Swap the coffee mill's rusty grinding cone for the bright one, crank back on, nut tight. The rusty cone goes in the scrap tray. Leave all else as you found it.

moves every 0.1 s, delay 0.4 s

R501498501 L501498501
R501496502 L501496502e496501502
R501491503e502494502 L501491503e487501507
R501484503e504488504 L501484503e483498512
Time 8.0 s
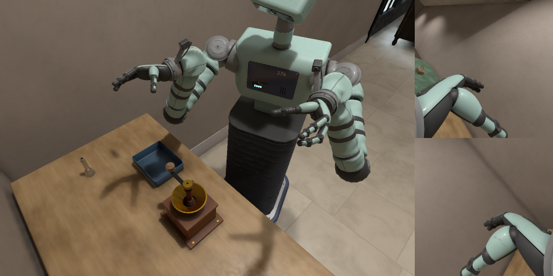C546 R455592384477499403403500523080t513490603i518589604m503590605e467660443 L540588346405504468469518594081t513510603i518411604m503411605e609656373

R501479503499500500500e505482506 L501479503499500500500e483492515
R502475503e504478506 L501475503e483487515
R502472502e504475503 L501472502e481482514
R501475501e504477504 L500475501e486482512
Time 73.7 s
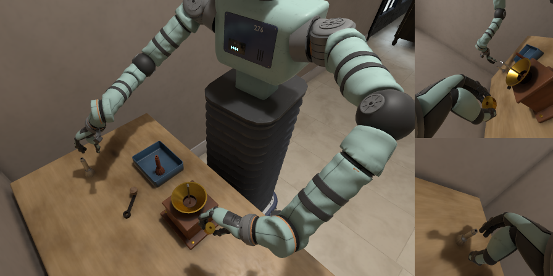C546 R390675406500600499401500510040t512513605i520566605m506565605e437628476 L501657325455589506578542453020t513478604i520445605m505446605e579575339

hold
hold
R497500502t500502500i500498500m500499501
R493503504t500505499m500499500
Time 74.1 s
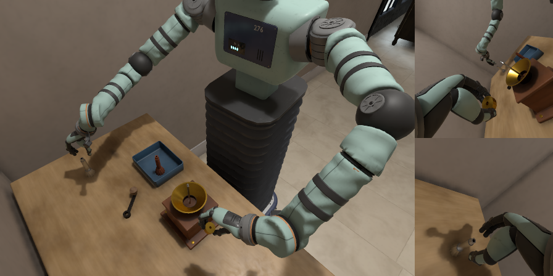C546 R383677406500600500401500511040t512513605i520566605m506565605e435625473 L501657325455589506578542453020t513478604i520445605m505446605e579575339

R491509504t500503500m500498500
R491515504t500503500i500499500
R494521503500500500500t501508498i500495499m499495499
R498525502t500501500i500499500m500499500
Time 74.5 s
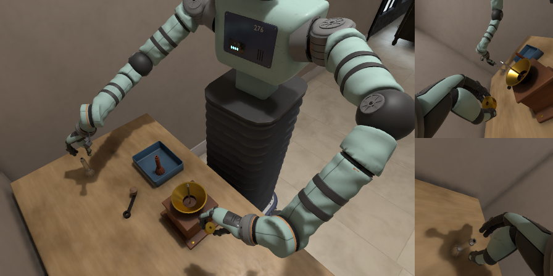C546 R383678405500600499401500511039t513513605i520565605m506565605e435625473 L501657325455589506578542453020t513478604i520445605m505446605e579575339

R501526501t500506499i500496500m500497500
R501525501t499498501i500499501m500500501
R501520501t500504500i500498500m500498500
R501513501500500500500t500497500i501500500m500500501
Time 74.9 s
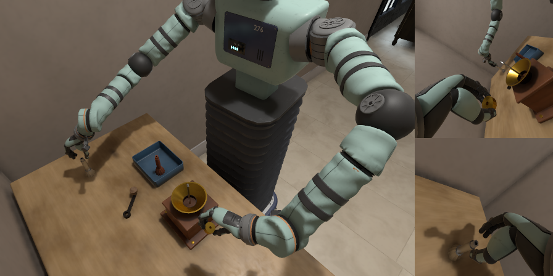C546 R379685407500600500401500511032t513518604i520563605m506563605e436625470 L501657325455589506578542453020t513478604i520445605m505446605e579575339

R501507502t500498500
R501503502t500501500i500497500m500498500
R501501501t500504500i500495500m500494499
Ri500495500
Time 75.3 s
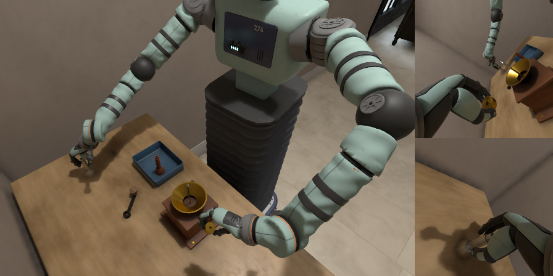C546 R379696407500600500401500511027t513520604i520560606m505561605e439626465 L501657325455589506578542453020t513478604i520445605m505446605e579575339

Rt500504500i500495500m500495500
Rt500503500i500495500m500495500
Rt500503500i500495500m500496500
Rt500503500i500494500m500495500
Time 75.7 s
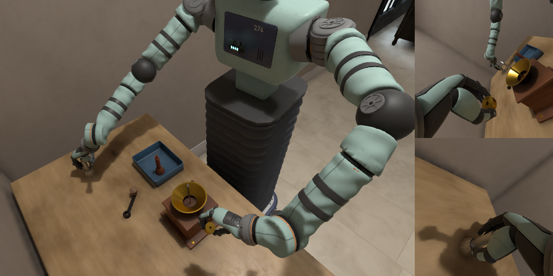C546 R379699407500600500401500511025t513521604i520558605m505559605e441626462 L501657325455589506578542453020t513478604i520445605m505446605e579575339

Rt500498500i500494500m500495500
Ri500494500m500495500
Ri499499499m500495500
Rm500495500 Lm500509496
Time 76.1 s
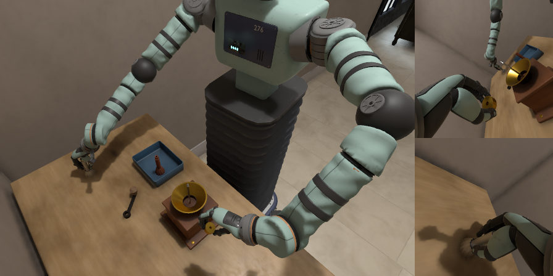C546 R379699407500600500401500511015t513524604i520552606m505552605e441626462 L501657325455589506578542453020t513478604i520445605m505446605e579575339

Rt500505499i499496499m500499499
Rt501512497i499492498m499497497
Rt501517495i498490497m499495496
Rt501513497i498493498m500496498
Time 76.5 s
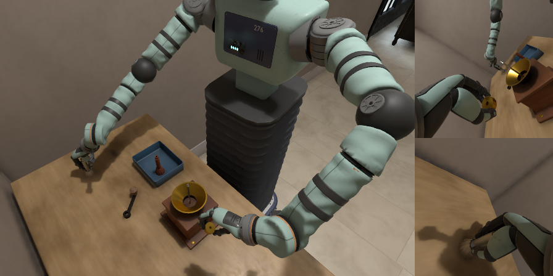C546 R379699407500600500401500511012t513522604i521547606m505547605e441626462 L501657325455589506578542453020t513478604i520445605m505446605e579575339

hold
hold
R501495502i499493497
R501492501
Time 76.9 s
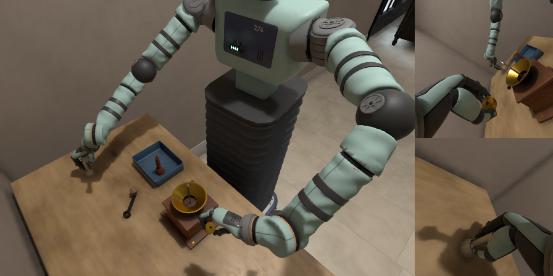C546 R379699407500600500401500511009t512524604i520546605m505546604e441626462 L501657325455589506578542453020t513478604i520445605m505447605e579575339

R505484499500497500500
R510474497500493500500
R516464495500489500500t502512496i498493497m499495497e488499526
R521456493500486500500t502514496i497492497m499494497
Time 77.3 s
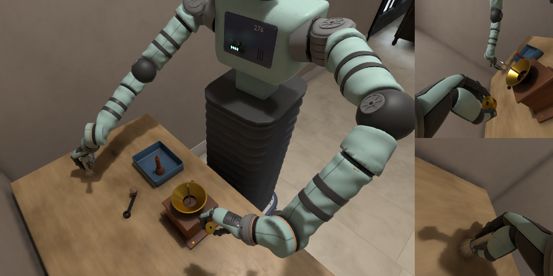C546 R379699407500600500401500511009t512525604i520546606m506546605e440626463 L501657325455589506578542453020t513478604i520445605m505447605e579575339

R527456490500483500500t502516495i497491497m499493497
R532459487500481500500i497490496
R539464483500480499500t502516495
R546469479500479499500m500493496e498497501
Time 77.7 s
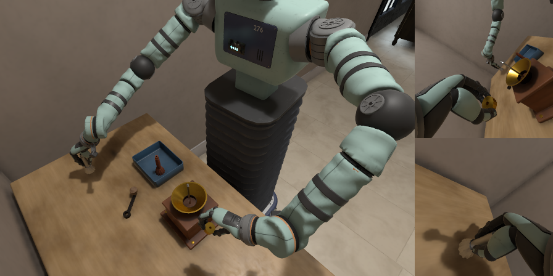C546 R383689405500600500400500501008t512525604i521546605m506546605e437627472 L501657325455589506578542453020t513478604i520445605m505447605e579575339

R551472477500477500500e499497496
R553473477501477500500e500497492
R554474477501477499500
R554474476500477499500
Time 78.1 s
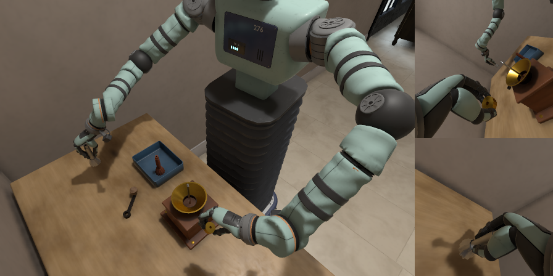C546 R396672399499600500404499474008t513525604i520546606m505546605e434626479 L501657325455589506578542453020t513478604i520445605m505447605e579575339

R553473476500477499500
R554474476500476499500
R554474476500477499500
R553473477500477499500
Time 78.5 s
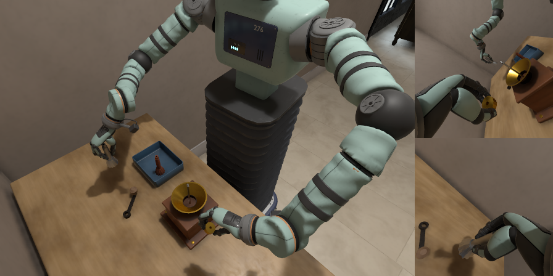C546 R419661389499600501418499443008t513525604i520546606m506546605e434625477 L501657325455589506578542453020t513478604i520445605m505447605e579575339

R554474477500477499500e506487470
R553475477500478499500
R550479478500481500500
R547484480499486500500
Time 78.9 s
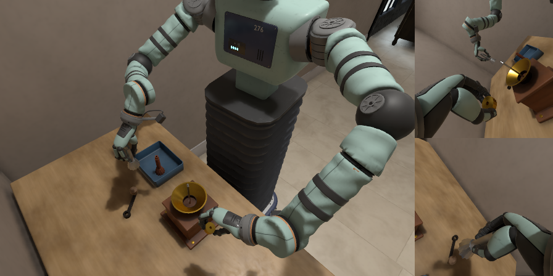C546 R442650378499600500442500418008t513525604i520546606m506546605e436624467 L501657325455589506578542453020t513478604i520445605m505447605e579575339

R543492483499492499500
R537499485
R529504489
R521505492
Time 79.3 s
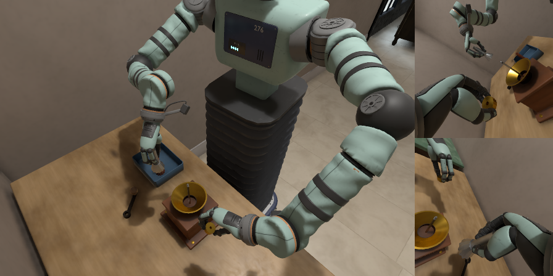C546 R464641367499600501471500404008t513525604i520546606m506546605e440618454 L501657325455589506578542453020t513478604i520445605m505447605e579575339

R513505496
R506504499500500500500
R503501501
hold
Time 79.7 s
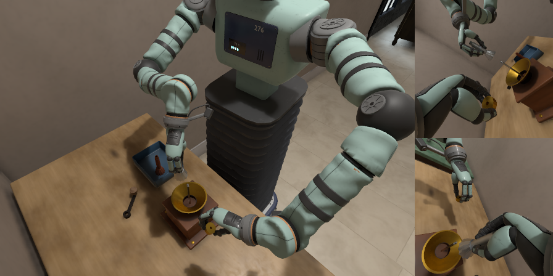C546 R481640360500600500478500402008t513525604i520546606m506546605e449618444 L502657325455589506578542453020t513478604i520445605m505447605e579575339

hold
R500500502499500501500
R500503502498500502500 Lt501480493m501508497
R500504502497500502500
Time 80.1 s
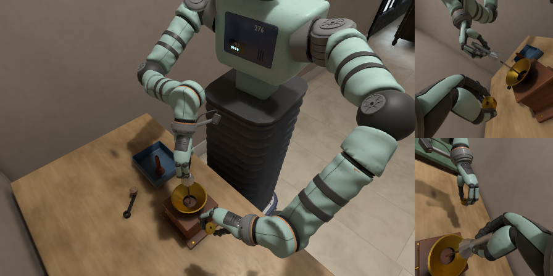C546 R485643358500600501478500402008t513525604i520546606m506546605e452618442 L501657325455589506578542453020t513478604i520445605m505447605e579575339

R499504502
R499504502499500501500
R500504502t503517494i497489495m499494497 Lt501485496i498509497m500505498
R500503502
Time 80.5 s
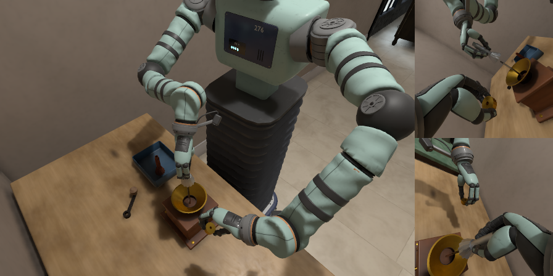C546 R485644358498600499478499402008t513525604i520546606m506546605e452619442 L501657325455589506578542453020t513478604i520445605m505447605e579575339

R500502502
hold
hold
hold
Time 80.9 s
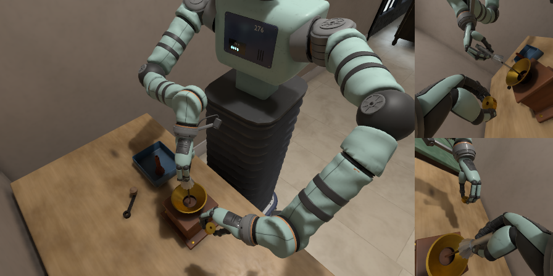C546 R484647358496600497478496403008t513525604i520546606m506546605e452621444 L501657325455589506578542453020t512478604i520445605m506446605e579575339

R500501502
R500505502t502515495
R500512502
R500520501
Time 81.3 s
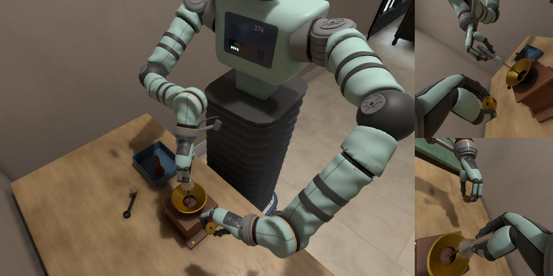C546 R484648358496600497478497402008t513526604i519546606m505546605e452621444 L501657325455589506578542453021t512479604i519445605m506446605e579575339

R500530501
R499532502
R499531502t501516495
R500529502 Lt503485496i499509498m499505498
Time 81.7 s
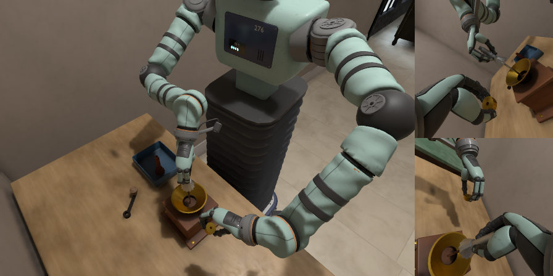C546 R484651358496600497478496402008t513525604i519546605m505546605e452622445 L501657325455589506578542453021t512479604i519445605m506446605e579575339

R500522503
R500514503
R499508502t499516495m500495498
R499505502t499512496i499491496m500496498
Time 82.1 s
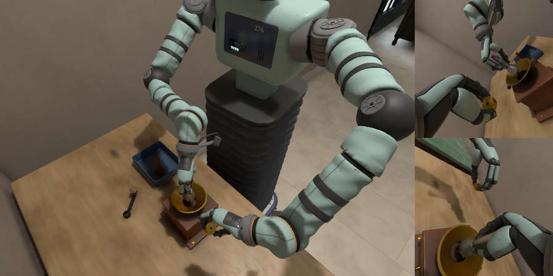C546 R484665358496600497478497403008t514525604i519546605m505546605e455627447 L501657324455589506578542453021t512479604i519445605m506446605e579575339

Rt500504499i500497499m500499499
R499499502t501499500i500501500m500501500
Rt501499500i499502500m500501500
Rt500498500i499502500m500502500
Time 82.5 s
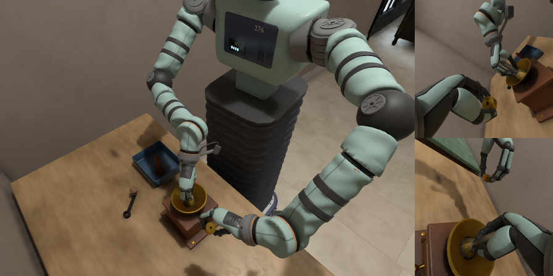C546 R484673358496600497478497402008t514525604i519546605m505546605e456629448 L501657325455589506578542453020t513479604i520445606m505446605e579575339

Rt500498500i499502500m500502500
Rt500498500m500502500
R500495502t500493500i500511499m500510500
R500490502t499491500i500515499m500513500
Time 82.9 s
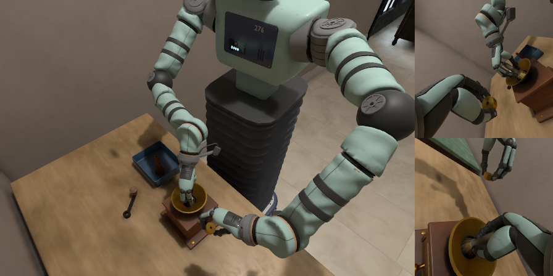C546 R484674358496600497478497402011t514524604i520548606m505548605e456630449 L501657325455589506578542453020t513479604i520445606m505446605e579575339

R500480501t499494500i501512499e495492496
R501470501t499498500i501506500e493489495
R501460501e493488493
R499454502e493486492
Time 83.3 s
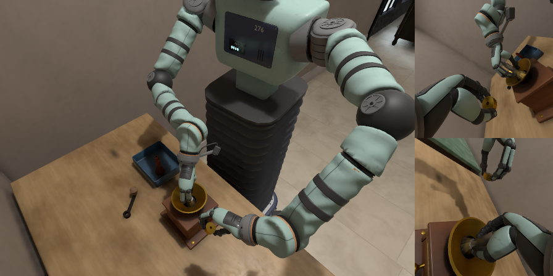C546 R484674358496600497478497403017t514521604i519551606m505551605e456630449 L501657325455589506578542453020t513479604i520445606m505446605e579575339

R495456504499501499500e491486495
R488462507499502498500t500498500i500502500m500503500
R474478513499504496500t500494500i500506500m500506500
R460492519498506495500i500505500m500506500
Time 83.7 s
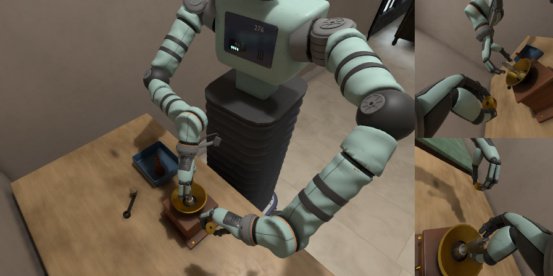C546 R484662358496600497478496403034t513515604i520563605m505562605e454626447 L501657325455589506578542453020t513479604i520445606m505446605e579575339

R452502524497508494500
R449506525497508493500
R448507525497508493500
R448508525497509493500
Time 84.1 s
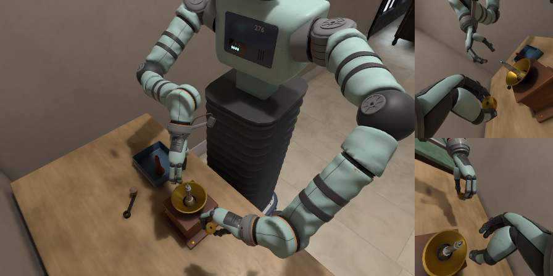C546 R478647360500600496475496403038t513514604i520565605m505565605e448622448 L502657325455589506578543453020t513479604i520445606m505446605e579575339

R449508525497509493500
R451510524497508494500
R458519520497508494500
R468529516497509493500
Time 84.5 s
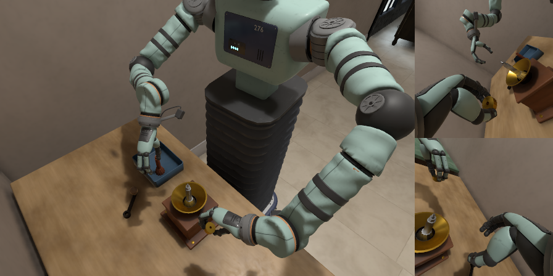C546 R457649370509599490463494407045t513510604i520568605m505568605e438624465 L501657325455589506578542453020t513479604i520445606m505446605e579575339

R478540511497509493500
R486549508496509493500 Lt500485496
R491552506496509493500
R492550505497508494500
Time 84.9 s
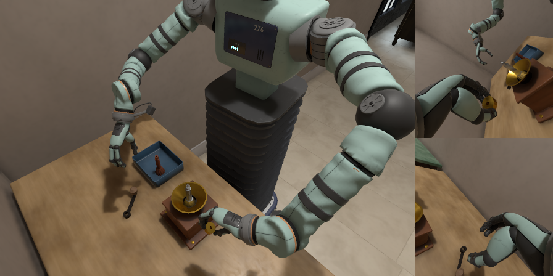C546 R436655380518597484451495413046t513510604i520568605m505569605e433626481 L501657325455589506578542453020t513479604i520445606m505446605e579575339

R495544504498506496500
R497536503499504497500
R499525502
R500514501
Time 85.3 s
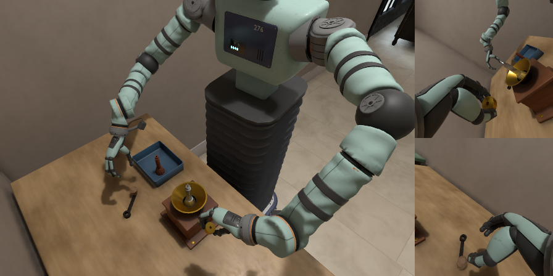C546 R428675383526593476439497421046t513510604i520568605m505569605e439634487 L501657325455589506578542453020t513478604i520445606m505446605e579575339

R501505501
hold
hold
hold
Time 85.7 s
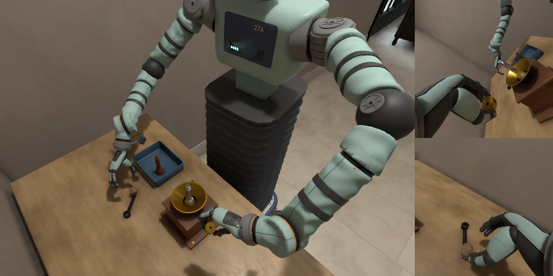C546 R426692384530592473434499425046t513510604i520568605m505569605e444638485 L501657325455589506578542453020t512478604i520445606m505446605e579575339

R502502500499500500500t500502500
R503506499499501500500t500508500i500497500m500497500
R504511499t500503500i500498500m500498500 Lt503485496
R505514498t500505500i500498500m500498500
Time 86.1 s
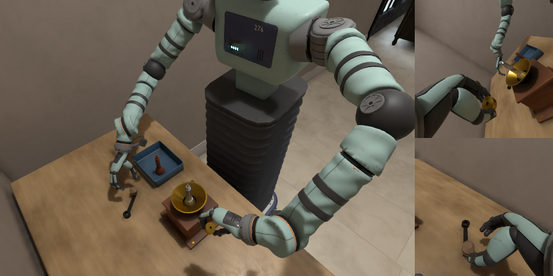C546 R426694384529592473434499425046t513510604i520568605m505569605e445638485 L501657325455589506578542453020t512478604i520445606m505446605e579575339

R506513498t501511498i500494499m500494498
R505510498499501500500t500502500i500499500m500498500
R503507499t500497500i500499500
R501503500t499496501i500499501m500499501
